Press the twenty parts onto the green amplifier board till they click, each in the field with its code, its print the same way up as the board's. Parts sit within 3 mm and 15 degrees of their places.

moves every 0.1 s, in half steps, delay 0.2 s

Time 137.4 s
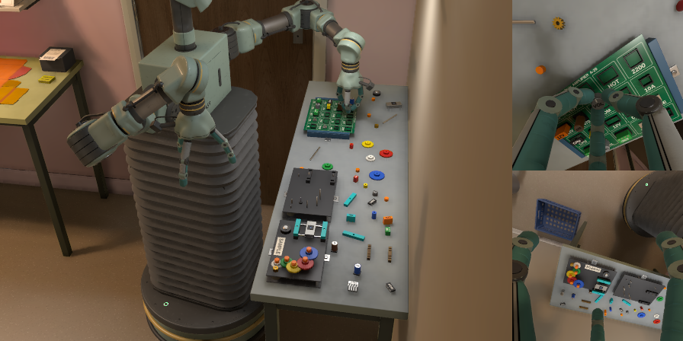C536 R458712548500600500538500592142t500418647i571541647m429541647e398689539 L571774714502600499472499404013t500514647i511493646m487492646e539710777

L382492503498482502500m506504497
L404506502498484502500t500495498i494504497
L430520502498486500500e489510509
L458532501498490500500e496512504
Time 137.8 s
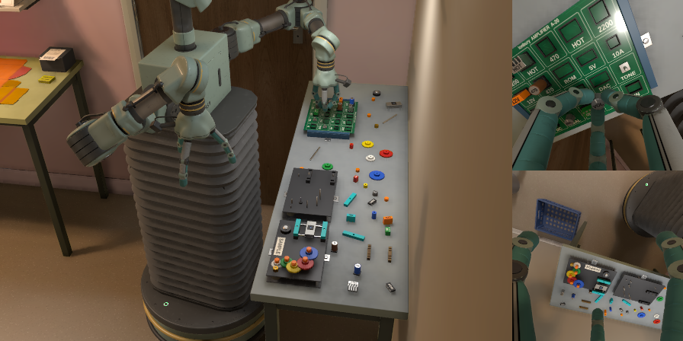C536 R458712548500600500538500592142t500418647i571541647m429541647e398689539 L550772715502600498483498402012t500514646i511493646m487493646e533711784

L480534503e500510500
L494524502
L498512502
hold
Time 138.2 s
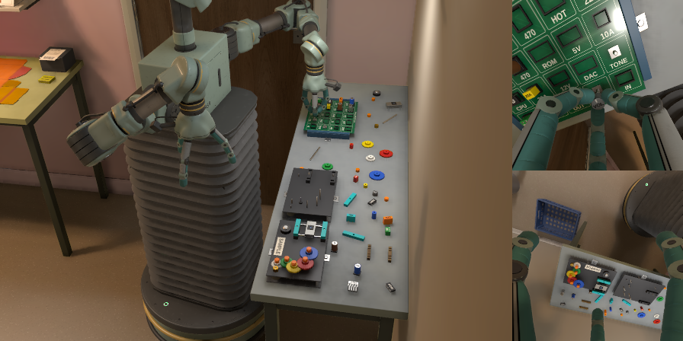C536 R458712548500600500538500592142t500418647i571541647m429541647e398689539 L543777715502600497488498401012t500514646i511494646m487493646e532713786

L498500502
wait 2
L500504502500502502500
L500508502502504504500
L500510502
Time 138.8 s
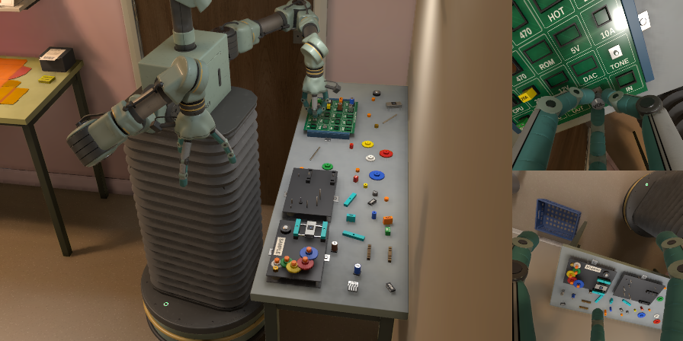C536 R458712548500600500538500592142t500418647i571541647m429541647e398689539 L543779715502600497488497401012t500514646i511494646m487493646e532713786

L498508502500504502500
L498506502
L498506502
L498506502
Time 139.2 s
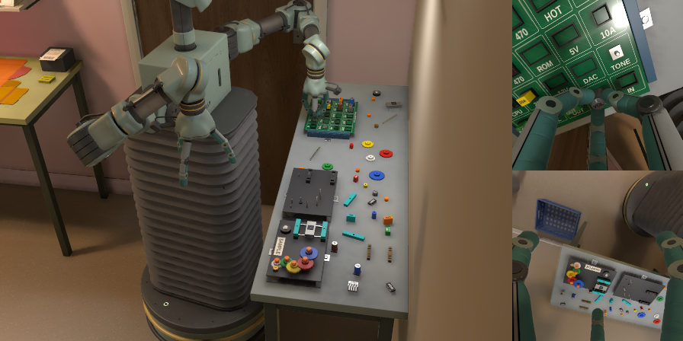C536 R458712548500600500538500592142t500418647i571541647m429541647e398689539 L543780715500600498486498401012t500514646i511494646m487493646e532714785

L498506502
hold
Lt500496498i495502498m505504498
Lt500497498i496501498m504503498
